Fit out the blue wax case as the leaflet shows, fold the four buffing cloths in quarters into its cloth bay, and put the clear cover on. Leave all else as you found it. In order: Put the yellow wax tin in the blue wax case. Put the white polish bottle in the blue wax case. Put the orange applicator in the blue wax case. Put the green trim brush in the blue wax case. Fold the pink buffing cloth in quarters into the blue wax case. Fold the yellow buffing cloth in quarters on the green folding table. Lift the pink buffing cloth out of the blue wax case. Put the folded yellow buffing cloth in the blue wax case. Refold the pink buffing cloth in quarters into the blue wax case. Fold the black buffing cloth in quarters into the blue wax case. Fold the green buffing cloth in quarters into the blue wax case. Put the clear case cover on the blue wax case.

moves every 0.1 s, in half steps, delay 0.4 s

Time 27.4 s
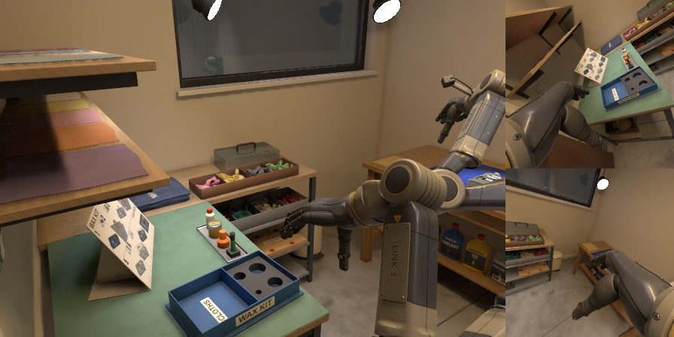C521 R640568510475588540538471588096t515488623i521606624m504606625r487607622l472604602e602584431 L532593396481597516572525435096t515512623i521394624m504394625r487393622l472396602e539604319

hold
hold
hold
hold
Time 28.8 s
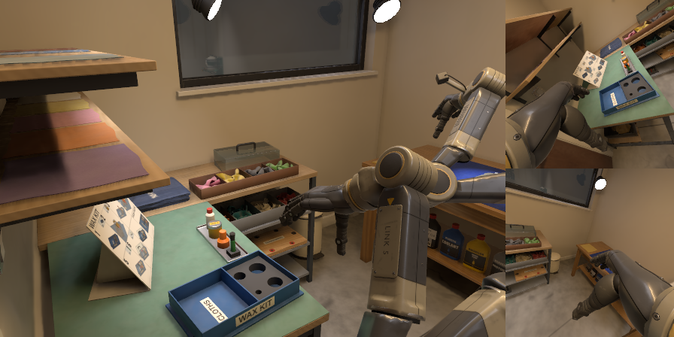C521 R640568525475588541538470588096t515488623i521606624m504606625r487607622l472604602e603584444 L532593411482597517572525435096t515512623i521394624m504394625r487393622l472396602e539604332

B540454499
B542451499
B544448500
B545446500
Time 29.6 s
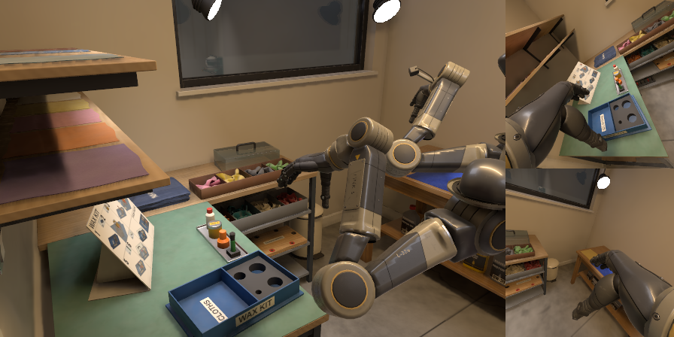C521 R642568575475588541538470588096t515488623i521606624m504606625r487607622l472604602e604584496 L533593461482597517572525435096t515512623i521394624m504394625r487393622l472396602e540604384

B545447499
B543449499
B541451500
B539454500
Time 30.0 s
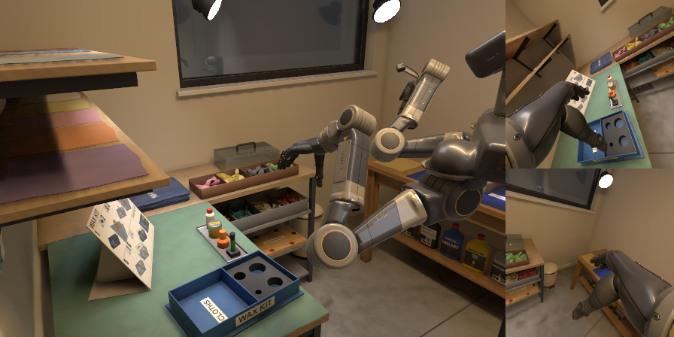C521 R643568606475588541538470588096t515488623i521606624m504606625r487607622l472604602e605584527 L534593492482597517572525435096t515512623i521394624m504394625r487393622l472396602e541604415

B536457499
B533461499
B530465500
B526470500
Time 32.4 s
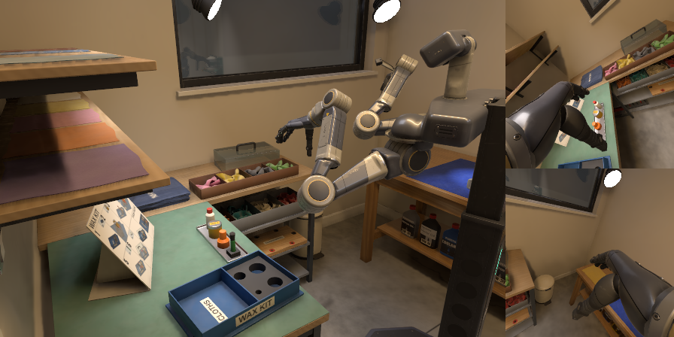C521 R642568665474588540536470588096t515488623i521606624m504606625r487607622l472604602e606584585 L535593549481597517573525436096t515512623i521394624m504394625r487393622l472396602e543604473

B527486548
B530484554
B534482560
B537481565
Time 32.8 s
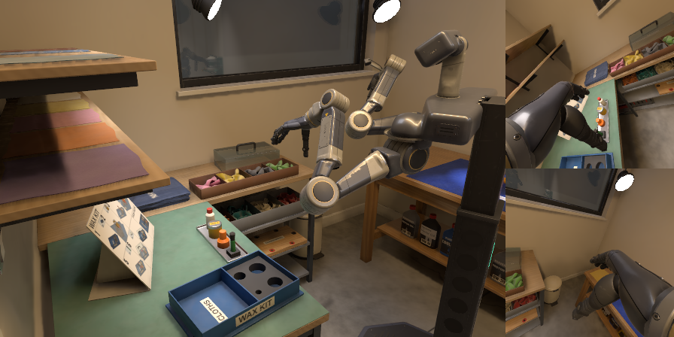C521 R626568671471588538528470591096t515488623i521606624m504606625r487607622l472604602e597584588 L530593546480597515579525443096t515512623i521394624m504394625r487393622l472396602e545604470

B539479569
B541478573
B544478577
B546477580
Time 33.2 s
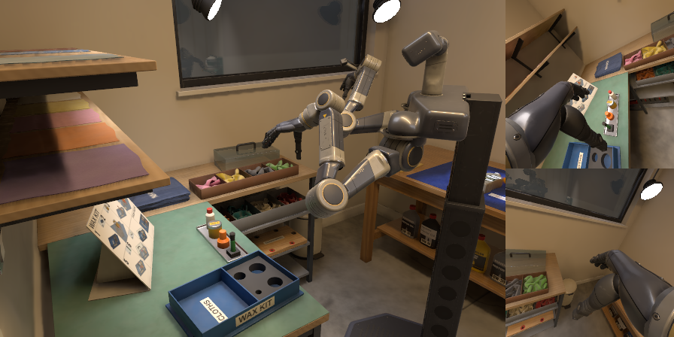C521 R594568677465588532511470595096t515488623i521606624m504606625r487607622l472604602e580584591 L522593537478597511587525458096t515512623i521394624m504394625r487393622l472396602e550604465

B547477582
B547476583
B547476583
B547476582
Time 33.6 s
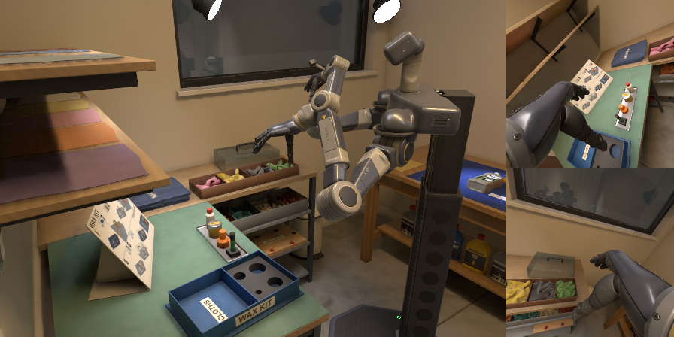C521 R552568677458588523489470595096t515488623i521606624m504606625r487607622l472604602e558584590 L514593525476597505595525480096t515512623i521394624m504394625r487393622l472396602e558604461

B546477581
B545478579
B543478577
B542479573
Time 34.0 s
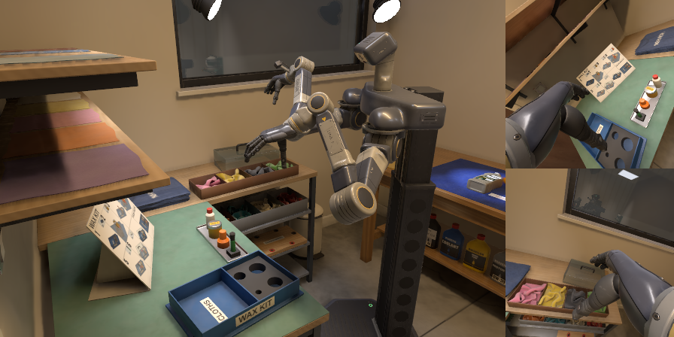C521 R501568664454588510463470588096t515488623i521606624m504606625r487607622l472604602e535584583 L508593507475597498597525507096t515512623i521394624m504394625r487393622l472396602e567604458

B539480569
B536481564
B533482558
B530484552
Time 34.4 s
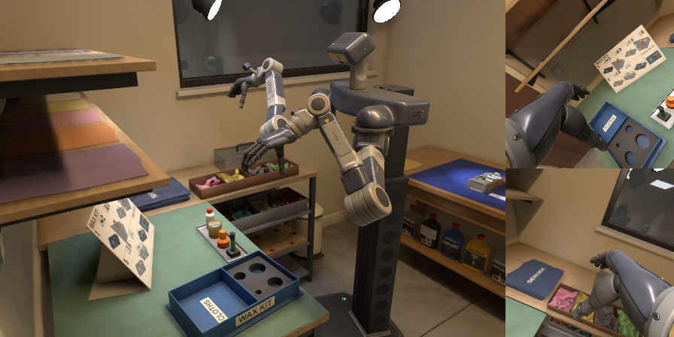C521 R465568643453588499444470577096t515488623i521606624m504606625r487607622l472604602e515584571 L507593491476597493593525529096t515512623i521394624m504394625r487393622l472396602e576604457

B526486546
B522488540
B518490532
B513492525
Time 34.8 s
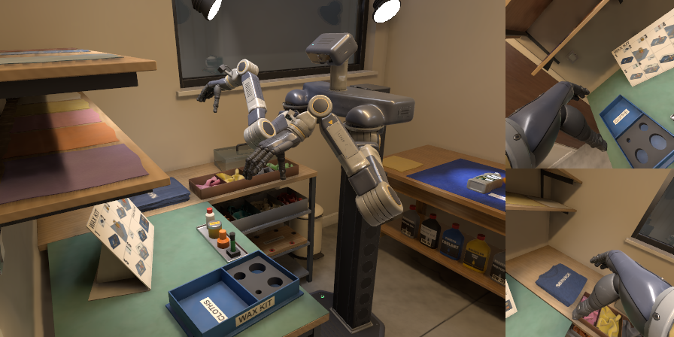C521 R443568624453588492433470568096t515488623i521606624m504606625r487607622l472604602e502584559 L508593481478597489587525543096t515512623i521394624m504394625r487393622l472396602e583604458

B509495517
B505497509
hold
hold
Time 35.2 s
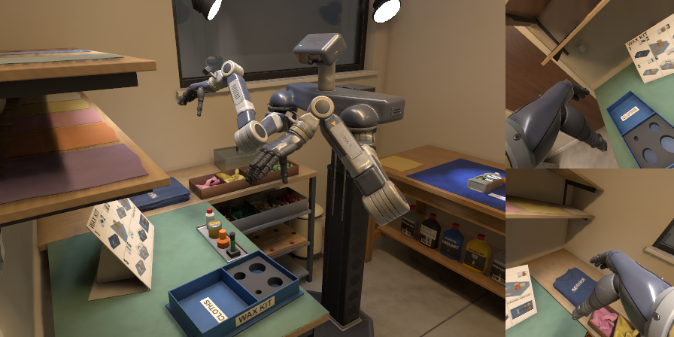C521 R430568609454588487426470560096t515488623i521606624m504606625r487607622l472604602e496584552 L510593473479597487582525552096t515512623i521394624m504394625r487393622l472396602e587604459

hold
hold
hold
L518488481501488504500e533480500
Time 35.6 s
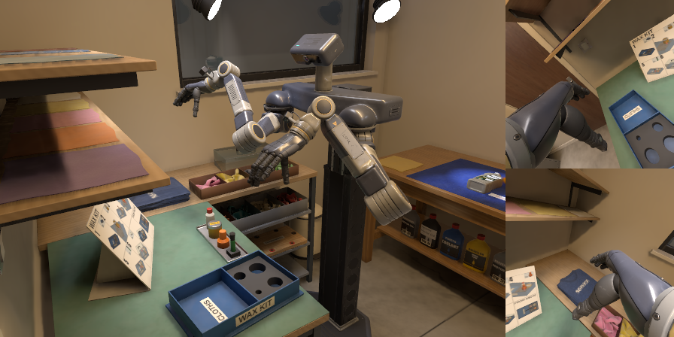C521 R429568608454588487425470559096t515488623i521606624m504606625r487607622l472604602e495584551 L511593473479597487581525553096t515512623i521394624m504394625r487393622l472396602e587604459

L536476460503476507500e567462499
L544472454502470509500e577452503
L544472454504470509500e574456508
L542472453504470509500e559472510
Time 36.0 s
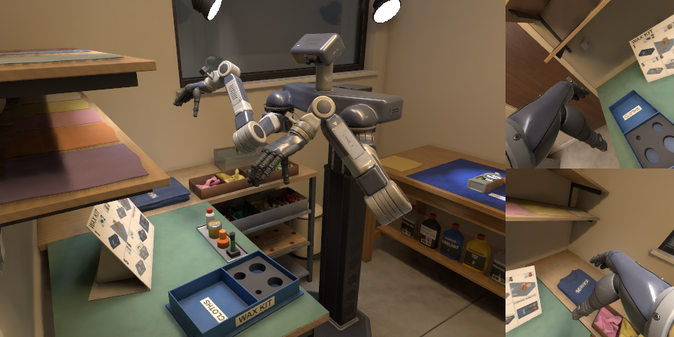C521 R429568608455588487425470559096t515488623i521606624m504606625r487607622l472604602e495584551 L513591470478597486577526558096t515512623i521394624m504394625r487393622l472396602e590603459

L540474455502472509500e548472514
L540474453502470509500e550474514
L540472453502470509500e540480512
L541472455502472509500e528484512
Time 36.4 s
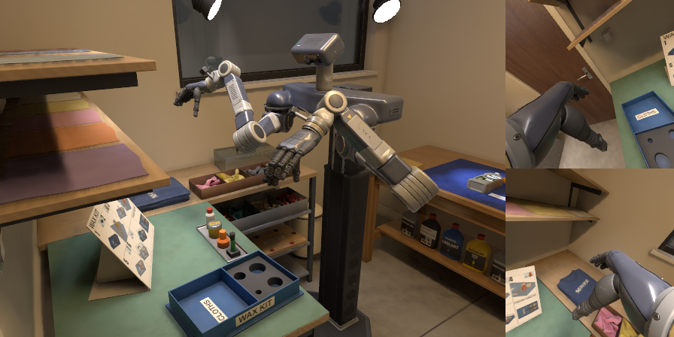C521 R429568608454588487425470559096t515488623i521606624m504606625r487607622l472604602e495584551 L522586459475595484561529574096t515512623i521394624m504394625r487393622l472396602e605594461

L541472455502470509500
L540474455502470509500
L540474455502472509500
L540474453502470509500
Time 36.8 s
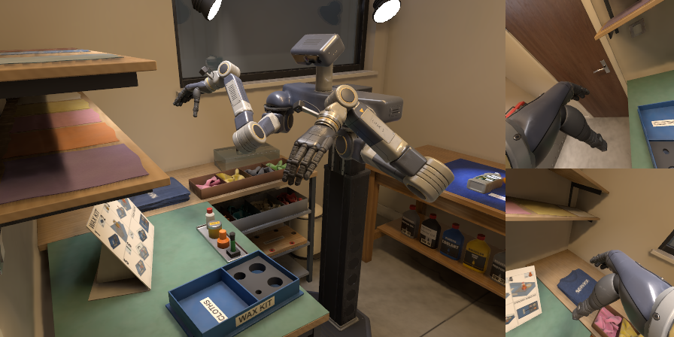C521 R429568608454588487425470559096t515488623i521606624m504606625r487607622l472604602e495584551 L529581449473594481544530585096t515512623i521394624m504394625r487393622l472396602e614589464

L543474456502470509500
L557478470500470508500e524490513
L571482483498470510500e538498522
L577484491496470509500
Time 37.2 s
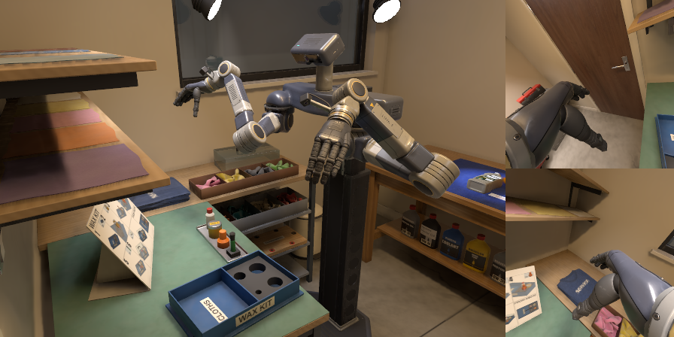C521 R429568608454588487425470559096t515488623i521606624m504606625r487607622l472604602e495584551 L539575437471593476519530594096t515512623i521394624m504394625r487393622l472396602e617587465

L577486491496470507500
L576486488496472507500
L576486486498470508500
L576486488498470508500e535500527
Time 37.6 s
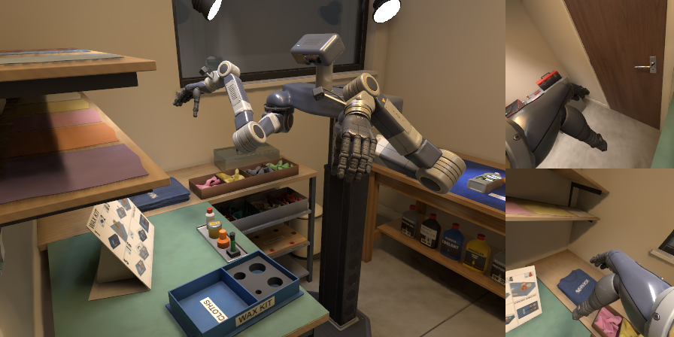C521 R429568608454588487425470559096t515488623i521606624m504606625r487607622l472604602e495584551 L552571432471591470498531595096t515512623i521394624m504394625r487393622l472396602e624587469

L576486488496470507500
L578486489496470509500
L578486489496470509500e515514515
L576486488496470507500
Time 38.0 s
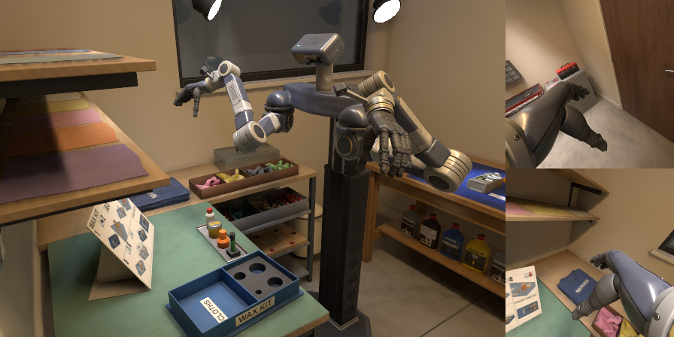C521 R429568608454588487425470559096t515488623i521606624m504606625r487607622l472604602e495584551 L569569429473589462475532592096t515512623i521394624m504394625r487393622l472396602e631588475

L574486488498470508500
L574484488498470508500
L571486490496472507500
L545492497497482504500
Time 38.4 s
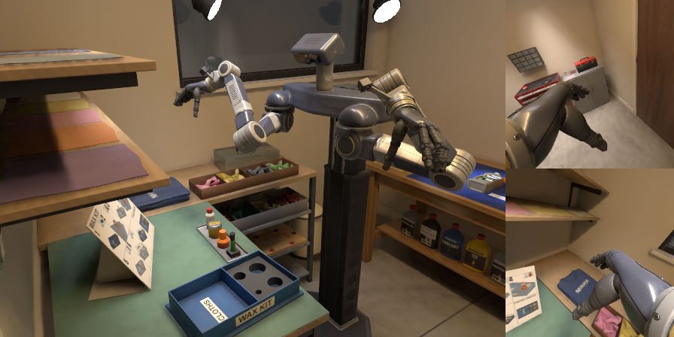C521 R429568608454588487425470559096t515488623i521606624m504606625r487607622l472604602e495584551 L586566425477586454453531583096t515512623i521394624m504394625r487393622l472396602e636590479

hold
L500498502500500500500
hold
L495500503500502500500
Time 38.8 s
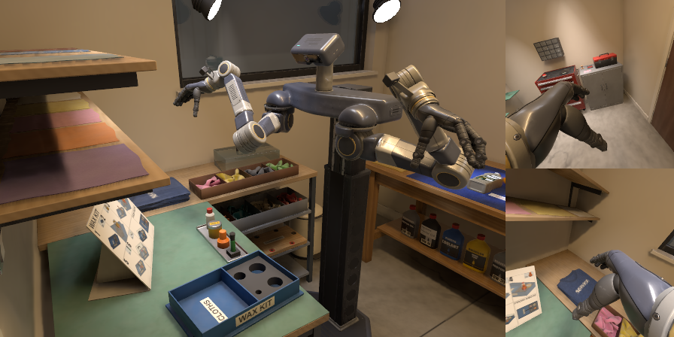C521 R429568608454588487425470559096t515488623i521606624m504606625r487607622l472604602e495584551 L600563422481584449437530572096t515512623i521394624m504394625r487393622l472396602e639590482

L474512507501512496500
L449526508504524493500e495514495
L437532508504528491500
L435532508504530491500
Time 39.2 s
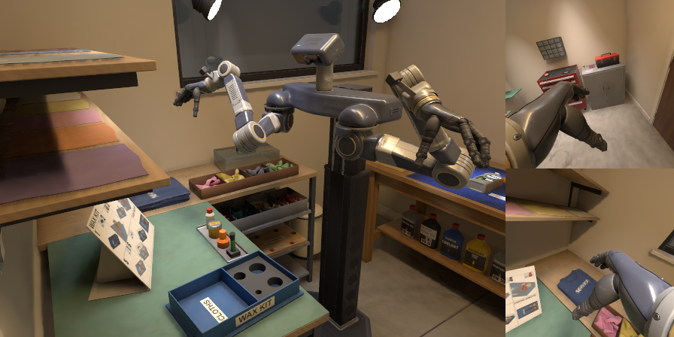C521 R429568608454588487425470559096t515488623i521606624m504606625r487607622l472604602e495584551 L599563422481584449437529572096t515512623i521394624m504394625r487393622l472396602e639590482

L435532508504530491500
L437532508504530493500
L437532508504528493500
L437532508504528491500e482514486
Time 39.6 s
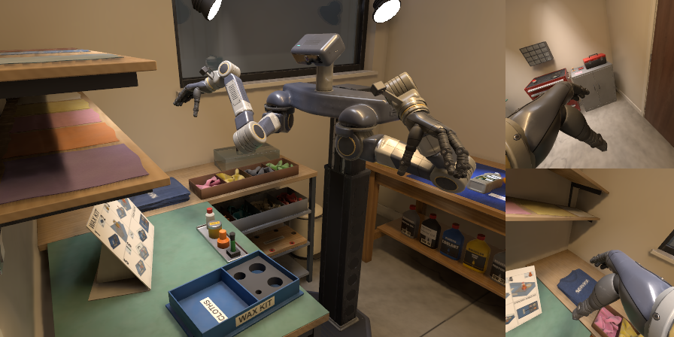C521 R429568608454588487425470559096t515488623i521606624m504606625r487607622l472604602e495584551 L587570423477587456454531583096t515512623i521394624m504394625r487393622l472396602e636593480

L437530508504530491500e484512489
L437530508504530493500e482514488
L435532508504528493500e480514486
L436532506504528491500
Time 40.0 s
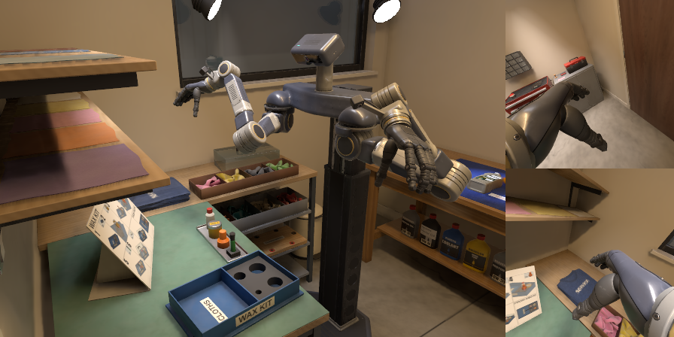C521 R429568608454588487425470559096t515488623i521606624m504606625r487607622l472604602e495584551 L573578424475590464476531592096t515512623i521394624m504394625r487393622l472396602e632597477

L436532506504530491500
L437532508504530493500
L437530508504528493500
L441530509502528492500
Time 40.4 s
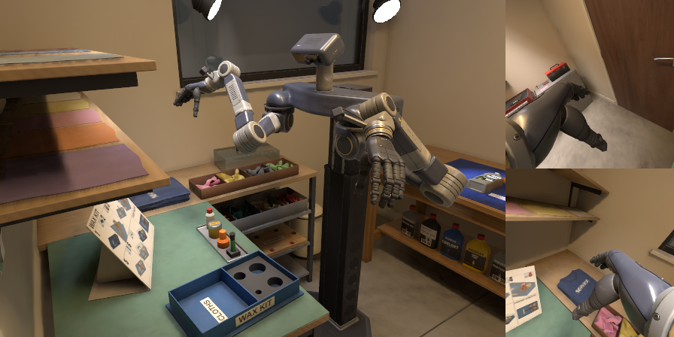C521 R429568608454588487425470559096t515488623i521606624m504606625r487607622l472604602e495584551 L558585426474592472499528596096t515512623i521394624m504394625r487393622l472396602e628600474

L458532518502530492500
L478534526502530490500e506520509
L490532531500530490500
L492532531500530492500
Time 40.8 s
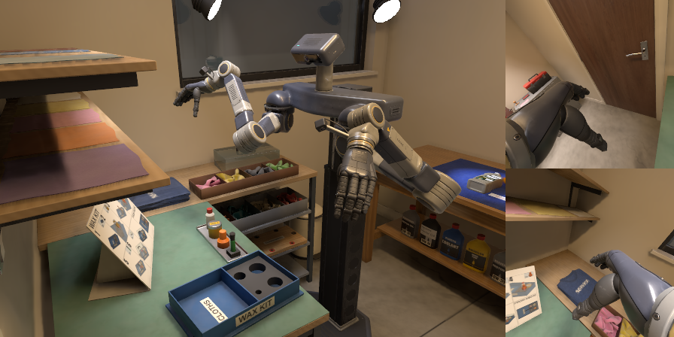C521 R429568608454588487425470559096t515488623i521606624m504606625r487607622l472604602e495584551 L543594427475595481525525594096t515512623i521394624m504394625r487393622l472396602e622603470

L490534529502530492500
L488532528502532490500
L488532530502532490500
L490534531500530490500
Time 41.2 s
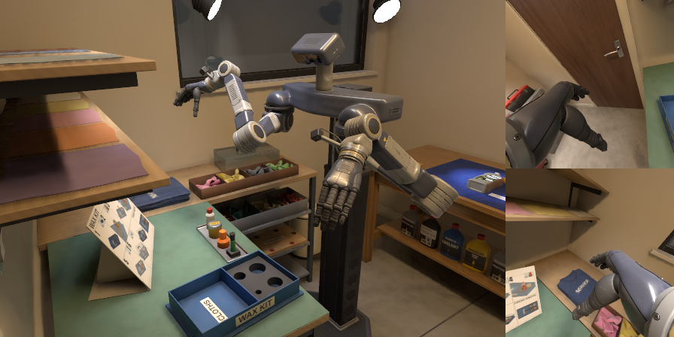C521 R429568608454588487425470559096t515488623i521606624m504606625r487607622l472604602e495584551 L541601433478597487547522586096t515512623i521394624m504394625r487393622l472396602e623608473

L490534531500530490500
L490532531502530490500e503514507
L490532529502530490500e501510504
L490534529502530492500e499512506
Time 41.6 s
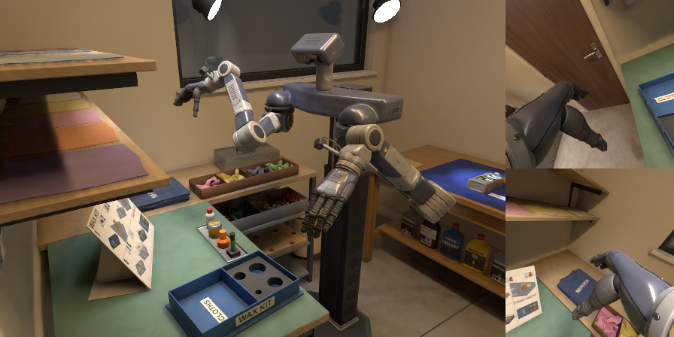C521 R429568608454588487425470559096t515488623i521606624m504606625r487607622l472604602e495584551 L538608439483598492565517574096t515512623i521394624m504394625r487393622l472396602e623613475

L488534530502530492500
L488532530500530490500
L488534530500532490500
L488534528502530490500
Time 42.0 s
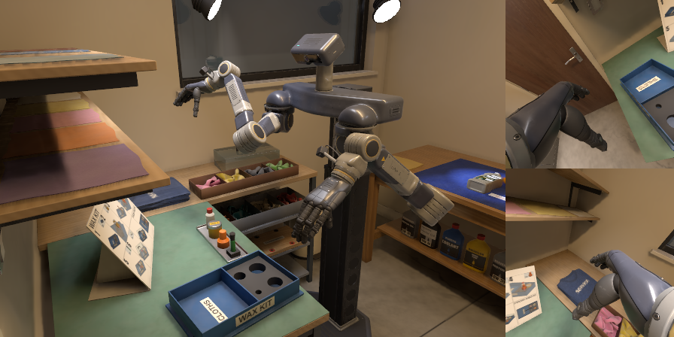C521 R429568608454588487425470559096t515488623i521606624m504606625r487607622l472604602e495584551 L536617445489599497583511555096t515512623i521394624m504394625r487393622l472396602e623616477

L488534530502530490500
L490530529500528492500
L494518519501518496500
L498504508500506498500
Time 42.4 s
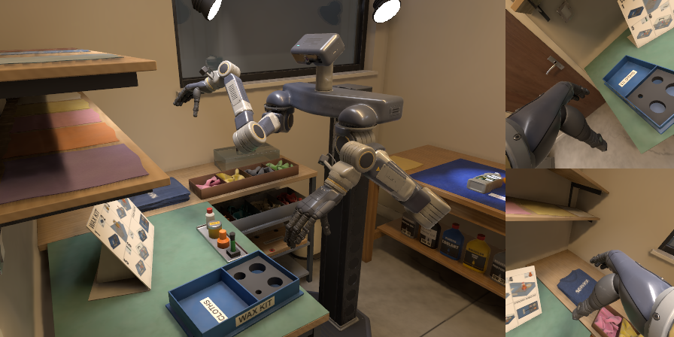C521 R429568608454588487425470559096t515488623i521606624m504606625r487607622l472604602e495584551 L534624451496600499593504537096t515512623i521394624m504394625r487393622l472396602e621618477

hold
hold
hold
R499494504499500504500
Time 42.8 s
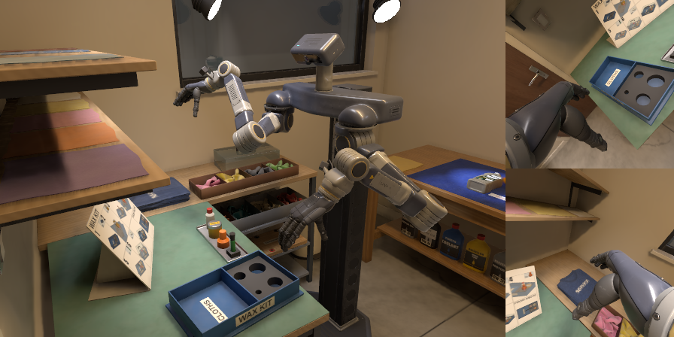C521 R429568608454588487425470559096t515488623i521606624m504606625r487607622l472604602e495584551 L532628454500600500597500523096t515512623i521394624m504394625r487393622l472396602e620620477

R497488505496500507500e491504502
R493480507496502511500e480510510
R488470508495502517500e475514511
R488460508493500523500e473514513
R488452508493500527500e466514520
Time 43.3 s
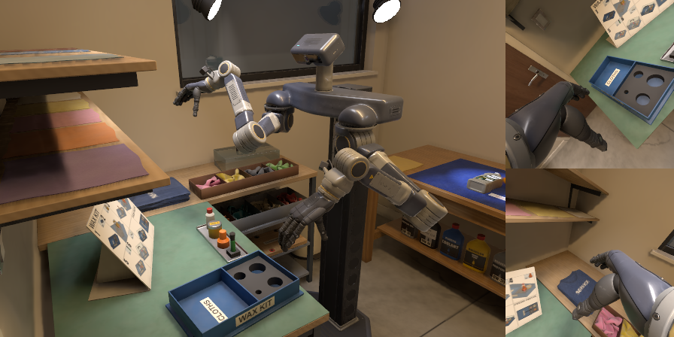C521 R428566608451586486427468560096t515488623i521606624m504606625r487607622l472604602e495584551 L532628454500600500597500523096t515512623i521394624m504394625r487393622l472396602e620620477

R489446506492500531500e460520525
R489438504493498533500e456524528
R494432501495494538500e450528535
R497430493496492540500e449532543
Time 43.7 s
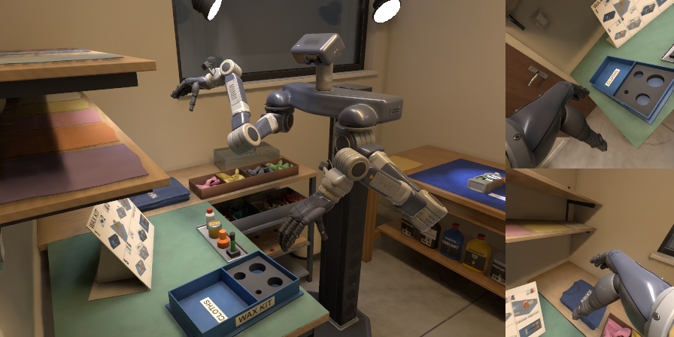C521 R425557609437575482434459562096t515488623i521606624m504606625r487607622l472604602e488587554 L532628454500600500597500523096t515512623i521394624m504394625r487393622l472396602e620619477

R503428486498488540500e448530549
R507428477500484539500e446530555
R513434466503480537500e447534561
R517446454508476534500e452534566
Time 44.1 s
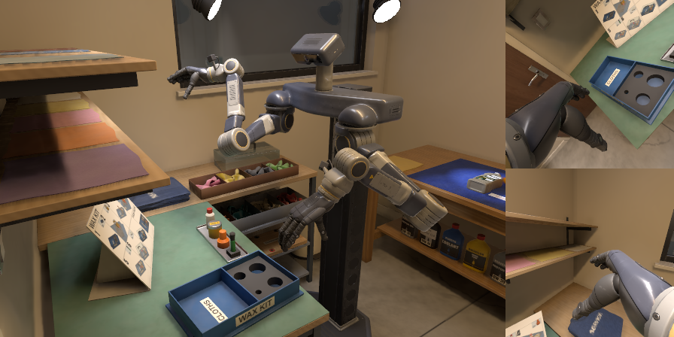C521 R423543608421557478443445561096t515488623i521606624m504606625r487607622l472604602e478593562 L532628454500600500597500523096t515512623i521394624m504394625r487393622l472396602e620619477

R519460445511472529500e453538572
R521476435514468523500e458534577
R525496427517464518500e463538584
R523518423520460510500e468540590
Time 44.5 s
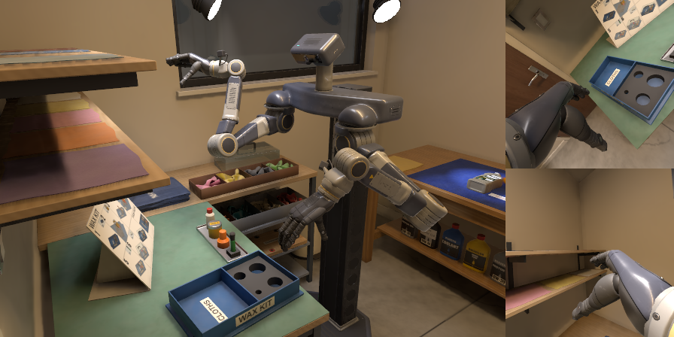C521 R426527597412533466453427550096t515488623i521606624m504606625r487607622l472604602e466599575 L532628454500600500597500524096t515512623i521394624m504394625r487393622l472396602e620619477

R524542421522460500500e476538591
R525564423524460492500e484536593
R532584419525458485500e490532590
R546600409531458478500e493520576
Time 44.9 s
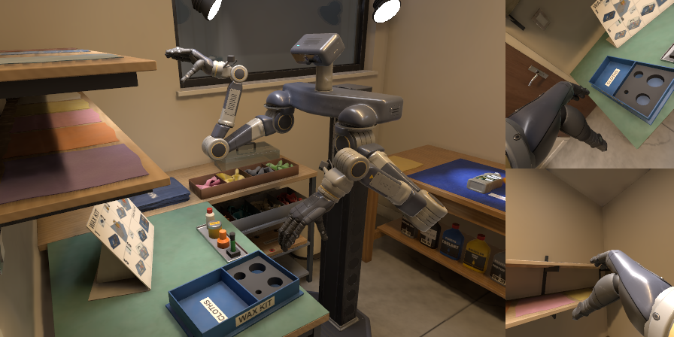C521 R430527582419529450452417529096t515488623i521606624m504606625r487607622l472604602e458606593 L532628454500600500597500524096t515512623i521394624m504394625r487393622l472396602e620620477

R559610406536464474500e495502556
R566616415538472473500e494492542
R564622433538478471500e493492535
R560628455538484471500e495488534
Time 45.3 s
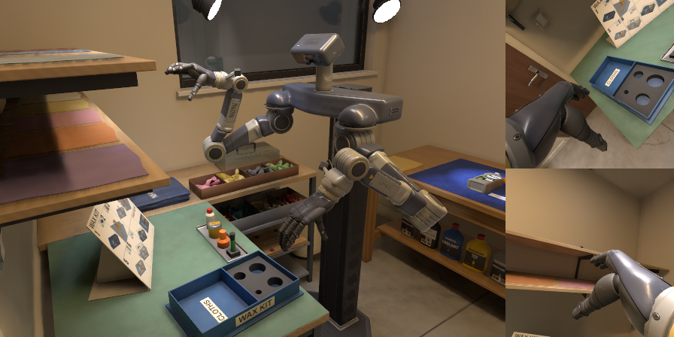C521 R439548560443552436438422492096t515488623i521606624m504606625r487607622l472604602e455612611 L532628454500600500597500524096t515512623i521394624m504394625r487393622l472396602e620620477

R554628476540488471500e495488534
R548624493540492471500e495488534
R546616507538496473500e496488530
R541608518536500474500e499490524
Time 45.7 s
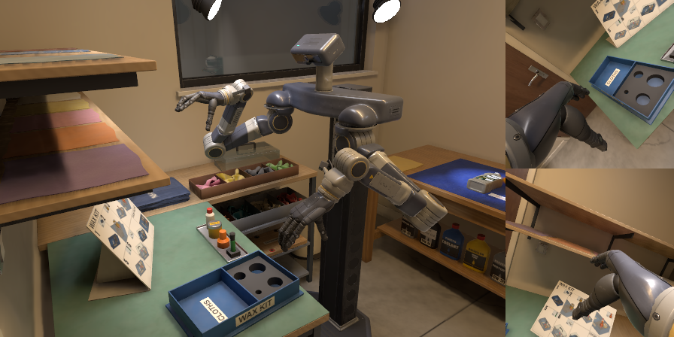C521 R453577547466579449427443462096t515488623i521606624m504606625r487607622l472604602e454611620 L532628454500600500597500524096t515512623i521394624m504394625r487393622l472396602e620620477

R537598528533502476500e499492524
R532584533531502480500e502492519
R528572534528502483500e500492518
R524560533525504485500e499492514
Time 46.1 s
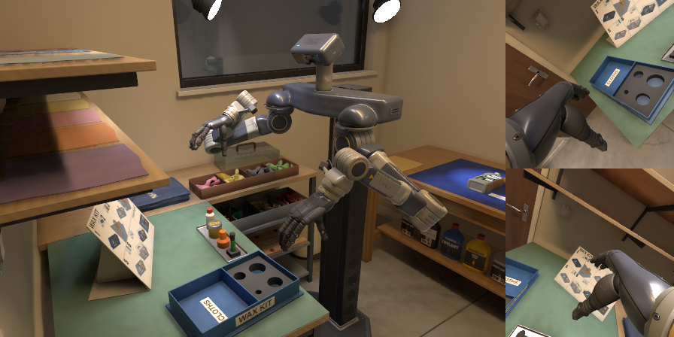C521 R463603550484595473419472449096t515488623i521606624m504606625r487607622l472604602e454608626 L532628454500600500597500523096t515512623i521394624m504394625r487393622l472396602e620619477

R520548531521504488500e500492510
R517536526516504491500e500494508
R513524519511502494500e499496506
R507514514507502497500e499498504
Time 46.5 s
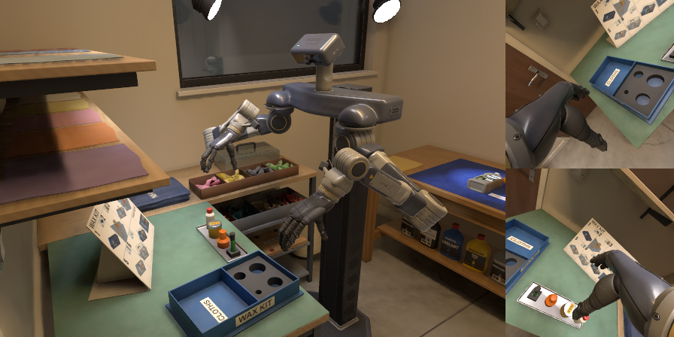C521 R469617556495599490416491447096t515488623i521606624m504606625r487607622l472604602e454607631 L532628454500600500597500524096t515512623i521394624m504394625r487393622l472396602e620620477

hold
hold
hold
hold
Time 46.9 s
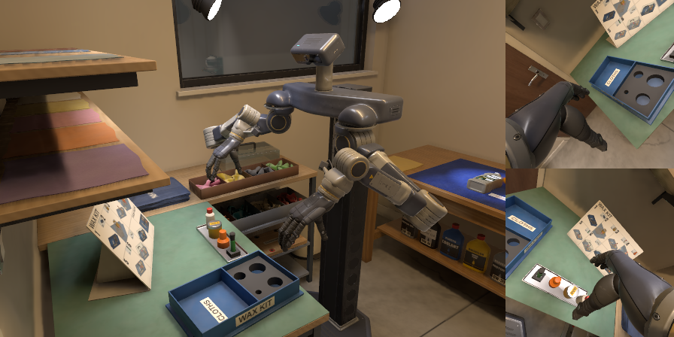C521 R472623561500600500414500449096t515488623i521606624m504606625r487607622l472604602e454606632 L532628454500600500597500524096t515512623i521394624m504394625r487393622l472396602e620620477

hold
R502498500
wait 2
R500498502
hold
Ri501500500m501500500r500484501l500495502
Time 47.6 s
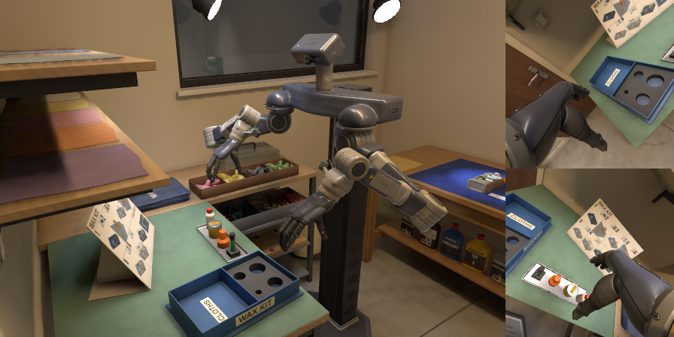C521 R472623561500600500414500449096t515488623i521606624m504606625r487607622l472604602e454606632 L532628454500600500597500524096t515512623i521394624m504394625r487393622l472396602e620620477

Ri502500500r500456492l502471507
Ri502500500m502500500r502438465l506442491
Rr503452448l507441463
Rr502478457l505467455
Rr501496480l501493467
Rl500500489
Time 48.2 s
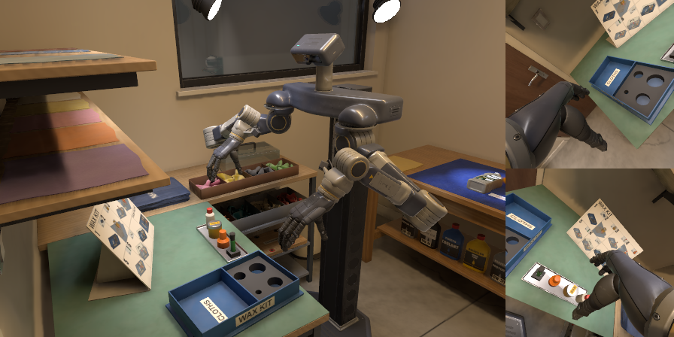C521 R472623561500600500414500449096t515488623i523606624m506606625r488550601l475558603e454606632 L532628454500600500597500524096t515512623i521394624m504394625r487393622l472396602e620620477

R502502502t500502501i501496501m500497500r500501496l500500495
R493520505500490500500t500511501i501492501m500489500e508500540
R480544510500480500500t500511501m500489500e523508582
R475558515500474500500t500507500i500495500m500495500e537528593
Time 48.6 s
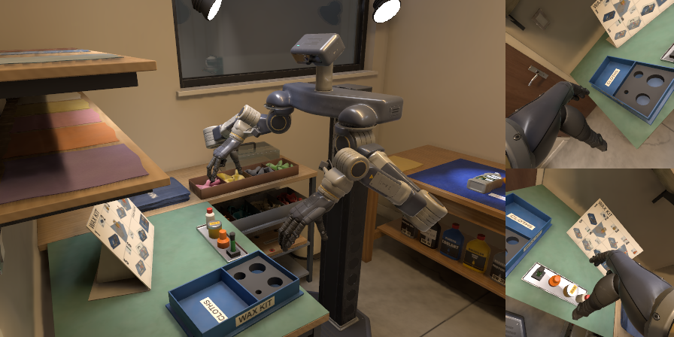C521 R472623561500600500414500449096t515488623i523606624m506606625r490539570l479539562e454606632 L532628454500600500597500524096t515512623i521394624m504394625r487393622l472396602e620620477

R475562515498474500500t500502500m500499500e549544583
R473562513498474500500t500501500i500497500m500498500e559558571
R473562511500474500500
R473560511500474500500
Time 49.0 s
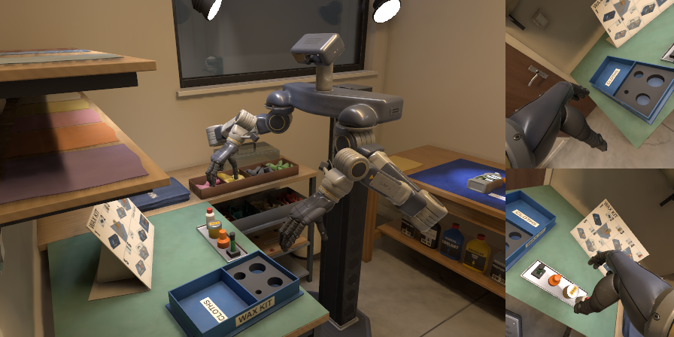C521 R467633562500600500423500437083t515499624i524597625m506596625r490540566l478539560e458608645 L532628454500600500597500524096t515512623i521394624m504394625r487393622l472396602e620620477

R473560511498474500500
R473560513498474500500
R475558513500474502500
R484540509500482502500
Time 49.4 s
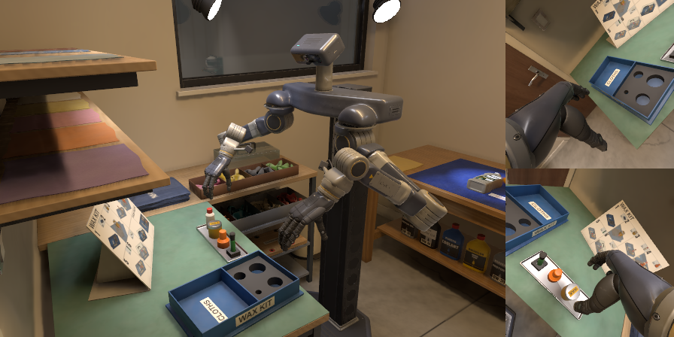C521 R462645564500600501435501424080t515499624i524594625m506594625r490540566l478539560e470618658 L532628454500600500597500524096t515512623i521394624m504394625r487393622l472396602e620619477

hold
hold
hold
hold
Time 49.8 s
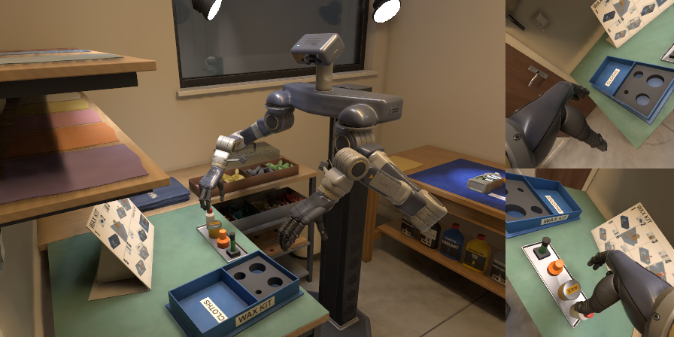C521 R457657566500600500449500414080t515499624i524594625m506594625r490540566l478539560e478621665 L532628454500600500597500524096t515512623i521394624m504394625r487393622l472396602e620619477

hold
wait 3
R502522502e505504503
R500546502
R499556504
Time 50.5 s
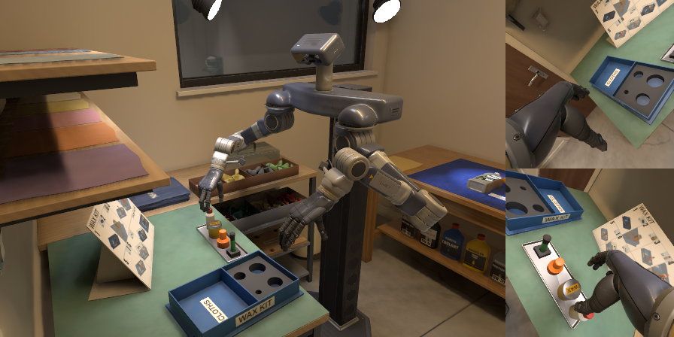C521 R457657566500600500449500414080t515499624i524594625m506594625r490540566l478539560e478621665 L532628454500600500597500524096t515512623i521394624m504394625r487393622l472396602e620619477

R502554502
R502552502
R500552502
R499546504
